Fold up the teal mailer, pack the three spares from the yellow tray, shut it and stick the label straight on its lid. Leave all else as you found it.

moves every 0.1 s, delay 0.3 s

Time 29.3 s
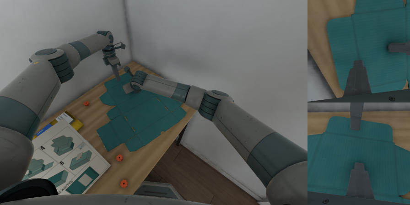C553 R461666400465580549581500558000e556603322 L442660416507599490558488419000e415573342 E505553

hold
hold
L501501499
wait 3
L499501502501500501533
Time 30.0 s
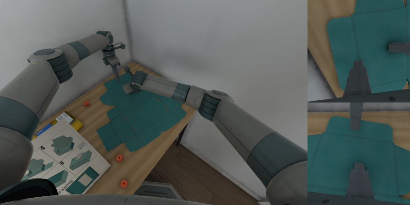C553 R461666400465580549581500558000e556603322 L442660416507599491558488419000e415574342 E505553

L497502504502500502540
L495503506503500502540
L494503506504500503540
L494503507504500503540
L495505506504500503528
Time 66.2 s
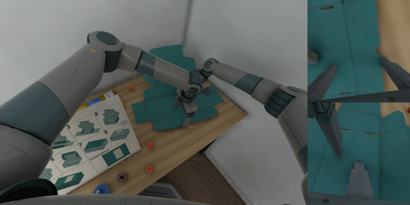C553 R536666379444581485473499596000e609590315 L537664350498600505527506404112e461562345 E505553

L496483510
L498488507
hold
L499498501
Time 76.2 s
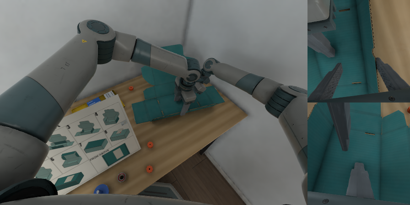C553 R536666378444581485473499596000e610589314 L535655357498600508526508404068e458554346 E505553

L494502519521500506494
L494506519520500506500
L494509517517500505496
L495510515514500504500
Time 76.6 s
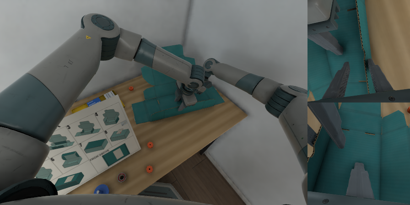C553 R536666379444581485473498596000e610589315 L533654361493596528525529408040e464550345 E505553

L496509511510500503500
hold
L499500500499500500500
L501494493491500498500
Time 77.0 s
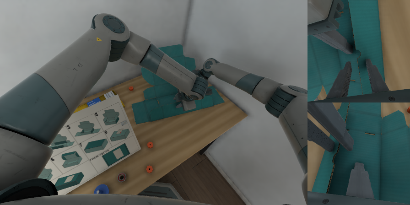C553 R536666379444581485473498596000e610589315 L532656366488589544524546414036e468551344 E505553

L503491483484500496500
L506490474480500494500e481495505
L508494469479500493500
L509500467479500493500
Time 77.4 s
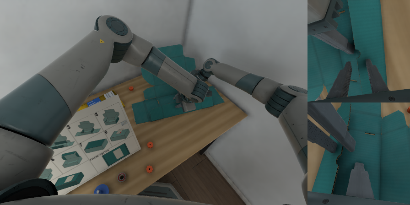C553 R536666379444581485473498596000e610589315 L532656366488589545523546415036e469551344 E505553

L506495465483500495495
L501479461489500497500
L489469458495500498485
L474470457499500498500e474476504
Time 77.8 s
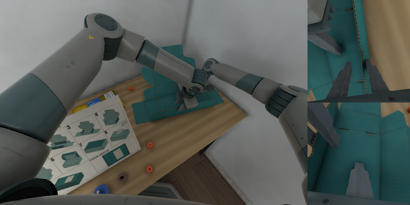C553 R536666378444581485473499596000e610589314 L535654357494597523526524406036e463551345 E505553

L459482458500500497474e465480504
L449493461500500497500
L445501463500500497490
L443504465500501497500
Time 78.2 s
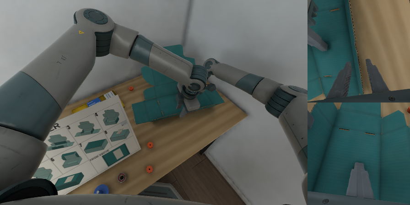C553 R536666378443581485473499596000e610590314 L532647343497599514526514405036e457547346 E505553

L453504471500501497500
L470503481
hold
hold
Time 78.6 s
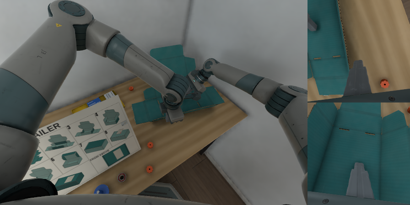C553 R536666378444581485473499596000e610589314 L513646329502599515526514405000e438544348 E505553

hold
hold
hold
R499513496 L497520505506498501500
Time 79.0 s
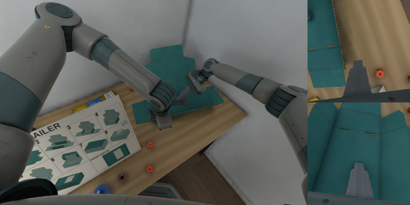C553 R536666378444581485473499596000e610589314 L508646326503599515526514404000e435545348 E505553

R499513497 L495540509512497502500
L494556512516496503500e526544500
L494555515516496503500
L490539527512497502500
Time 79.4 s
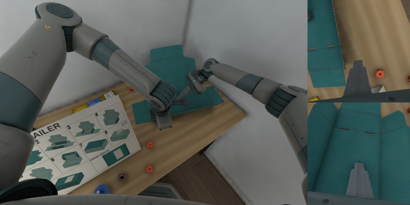C553 R536666379444581485473499596000e610590315 L507649327502598518527517405000e438549348 E505553

L486520538
R499513497 L485505541501497499500
L487499537498495497500
L493497534493493495500e470488500
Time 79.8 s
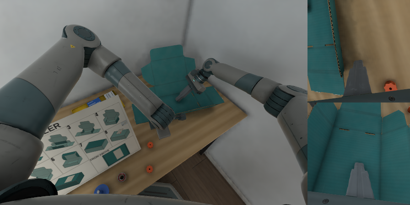C553 R536666379444581484473499596000e609590315 L505666334498594534530533410000e441560348 E505553

L500497535489493492500e470488499
L510498535484496490500
L518499532481500488500
L527498527480505487500
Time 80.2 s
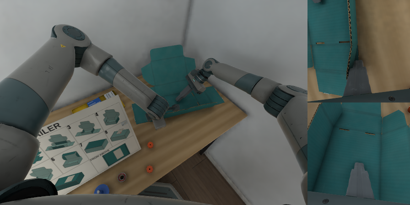C553 R536666379444581484473500596000e609590315 L502666345499595532535530411000e434558348 E505553

L532498521481508487500
L535499512483508491500
L533499504485507495500
L524499500490505498500
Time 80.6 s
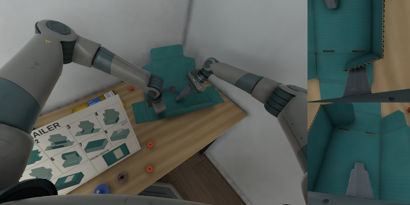C553 R536666379444581484473500596000e609589315 L508665356511599508537503407000e427556347 E505553

L511499502
L493498514502500496500
L478497526505495495500e472496497
L466495524505480499500e469488497
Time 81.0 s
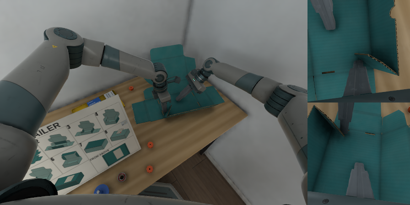C553 R536666379444581484473500596000e609589315 L517665358517598492530487406000e432560347 E505553

L461493515502464505500e476481498
L458493506500452509500e483479499
L454493505499447510500
L451494512500445509500
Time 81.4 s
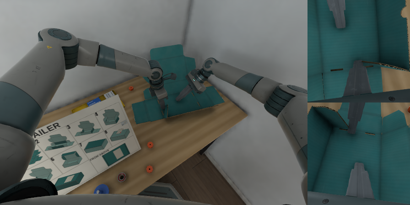C553 R536666379444581484473500596000e609589315 L512665364520598496536488407000e426560347 E505553

L448496522502445507500
L451499534504447504500e482495496
L456501545506450502500
L463503558507456500500
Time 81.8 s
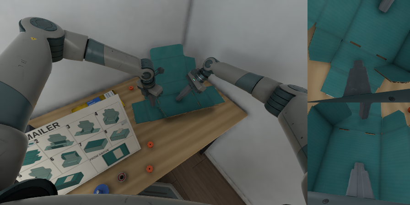C553 R536665379444581484472500596000e609589315 L497661367510599505582495443000e419552346 E505553

L472506566508462498500
L495508562508474492500e507516501
L519508548509485486500
L529506519508494487500
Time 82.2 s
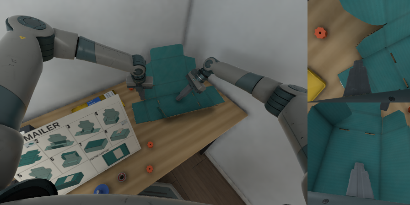C553 R536665379444581484472500596000e610589315 L482661381501599514600499499000e413552345 E505553

L527504492506498492500
L523501476504500496500
L522500471502501497500
L529504467501502497500
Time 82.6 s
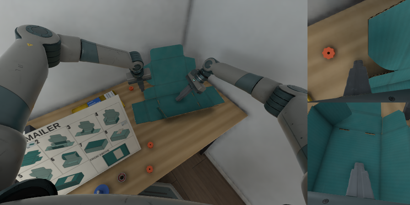C553 R536666378444581484472500596000e609589315 L484665398508597523597487523000e415558345 E505553

L534509464501502497500
L535511466502502499500e519509504
L536513467503501500500e524509505
L535515472503501502500
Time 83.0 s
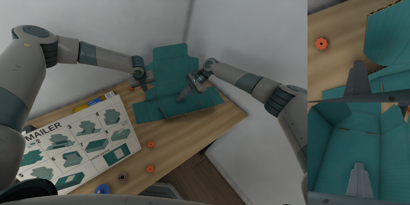C553 R537666379445582484473500596000e610589316 L491662390513595527596481522000e414557345 E505553

L531514478503500503500
L528514486501500505500
L527513491500500506500
L525505502500499506500
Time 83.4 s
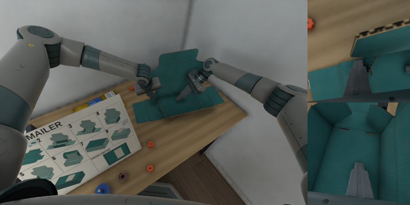C553 R537666380445582485473499596000e609590317 L500662380514594532595478521000e419558347 E505553

L523499508499499505500
L516499508
L509499504498500501500
L500498485493501497500e494496500
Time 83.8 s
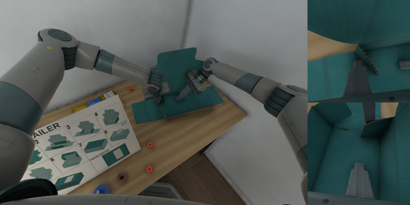C553 R536666379444581484472500596000e609589315 L508665377509594533596484522000e428561347 E505553

L492495465487501494514
L473490458483501495510
L454485462482500498527
L444485473483500501500e452486492
